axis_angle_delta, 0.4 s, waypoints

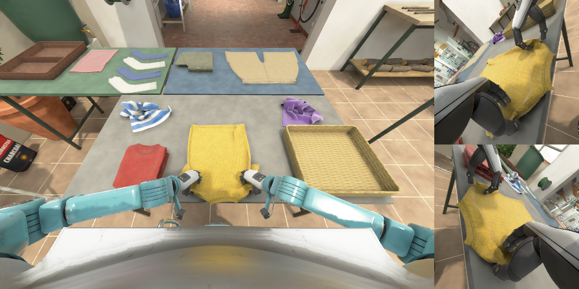R 307 -132 832, 0 0 -100, 81 59 0, 41, tips 16 19 124, 21 74 125, 4 74 125. L 304 101 833, 0 0 -100, -83 56 1, 40, tips 15 -19 124, 21 -75 125, 4 -74 125. Base. Head 0 56. Camera 114 0 1433, 56 0 -83, 0 -100 0

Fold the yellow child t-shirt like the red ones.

right position: 2.6 -8.2 10.1; gripper: 4.1; thumb: 0.0 -0.1 0.0; middle: 0.0 0.0 0.0
left position: 2.4 8.5 10.0; gripper: 4.0; thumb: 0.0 0.0 0.0; middle: 0.0 -0.1 0.0
head: 0.1 -0.1
